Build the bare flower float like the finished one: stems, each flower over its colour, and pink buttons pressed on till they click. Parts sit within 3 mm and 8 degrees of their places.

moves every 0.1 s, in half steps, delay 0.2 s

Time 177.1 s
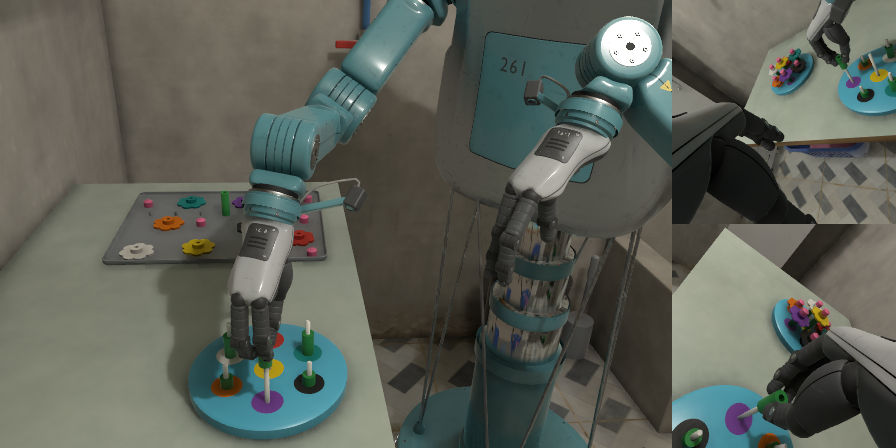C526 R481598377500600500467500405006t515536624i523558625m506557625e501555471 L552571386500600500569500572096t515512623i521394624m504394625e624561375

R500508500
hold
hold
hold
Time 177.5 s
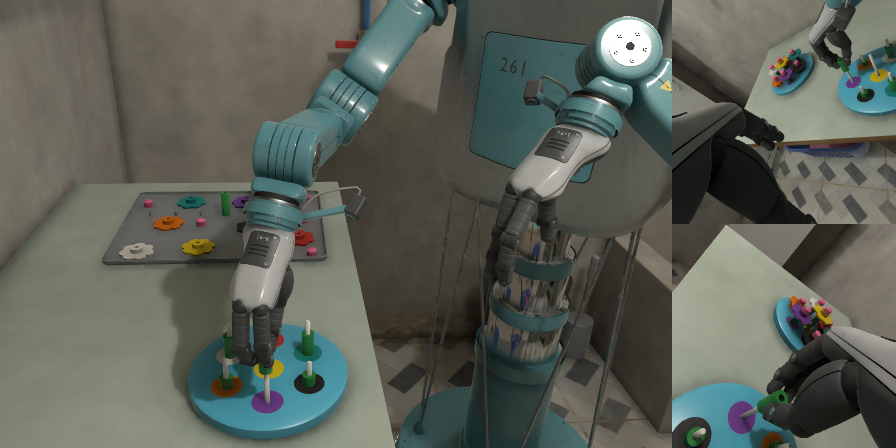C526 R481599377500600500467500405006t515536624i523558625m506557625e502555471 L552571386500600500569500572096t515512623i521394624m504394625e624561375

R500510500t500511496
R500524500
R500534500
R500536500
R500536500
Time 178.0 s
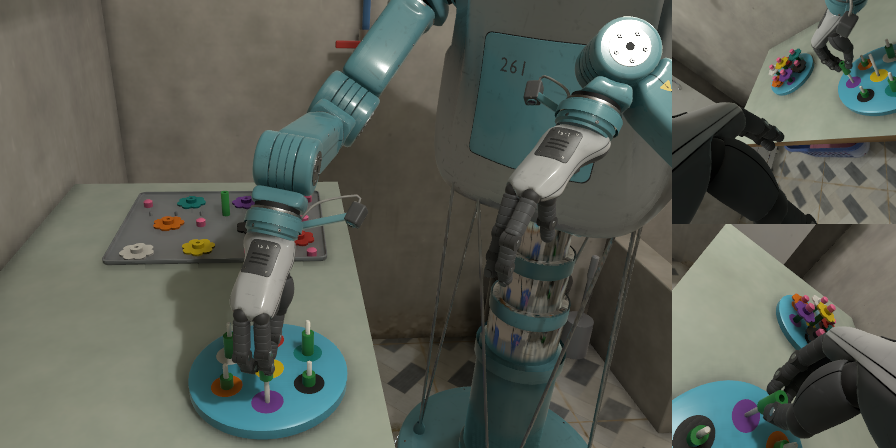C526 R481604377500600500467500405006t514536624i523558625m506557625e503556471 L552571386500600500569500572096t515512623i521394624m504394625e624561375

R500530500
R500522500
R500514500
hold
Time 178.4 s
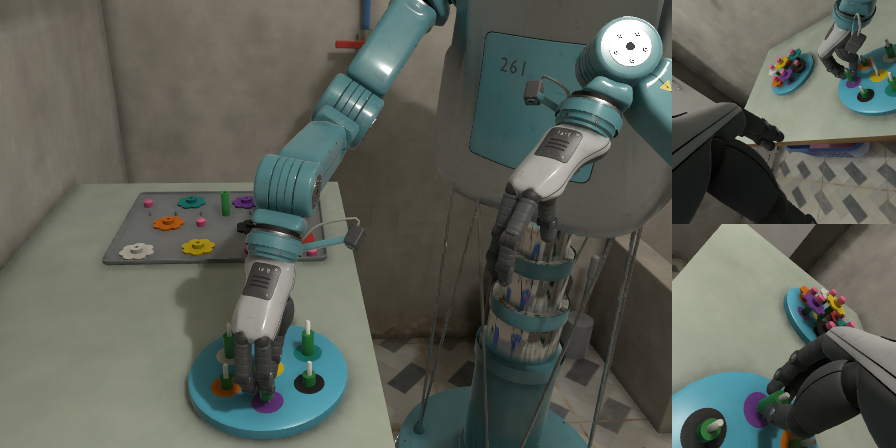C526 R481610377500600500467500405006t514536624i523558625m506557625e504557470 L552571386500600500569500572096t515512623i521394624m504394625e624561375

R500502500
hold
hold
Rt500506499i500497499m500497499
R500502500t500499500i500499500m500499500
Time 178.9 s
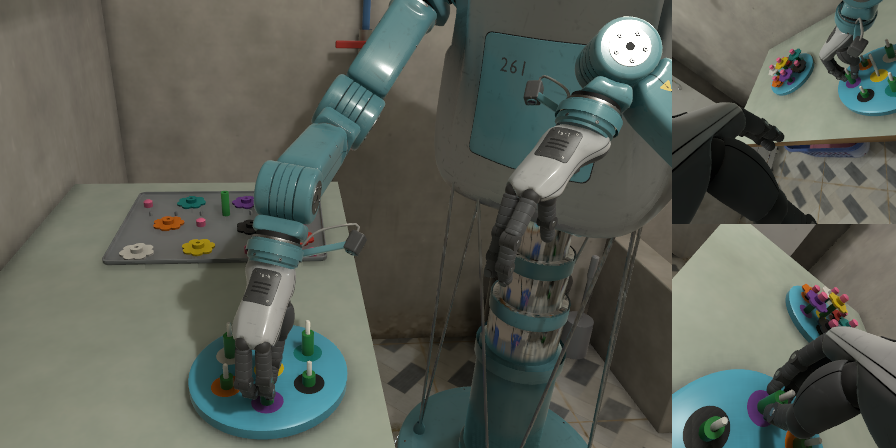C526 R481611377499600500467500405006t514536624i523558625m506557625e505557470 L552571386500600500569500572096t515512623i521394624m504394625e624561375

Ri500501500m500501500
Rt500499500i500502500m500502500
Rt500499500i500503500m500503500
Rt500498500i500503500m500503500
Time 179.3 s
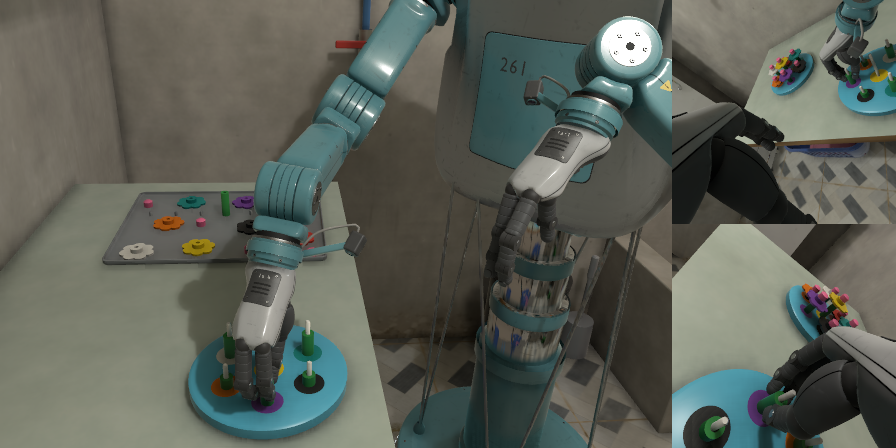C526 R481611377499600500467500405010t514534624i524559625m506559626e505557470 L552571386500600500569500572096t515512623i521394624m504394625e624561375

Rt501493500i500507500m500508500
Rt501494500
hold
Rm500501500
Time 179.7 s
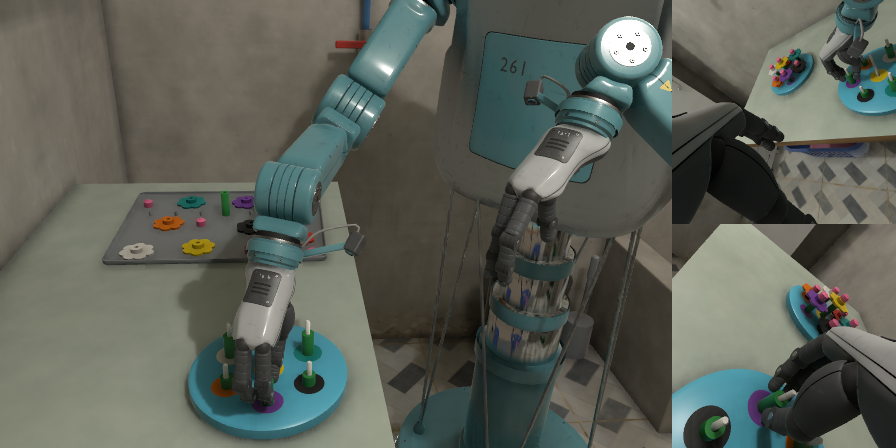C526 R481611377500600500467500405022t515529624i524565625m506566626e505557470 L552571386500600500569500572096t515512623i521394624m504394625e624561375

R499488502
R499468502
R498442508
R494418519500502500500
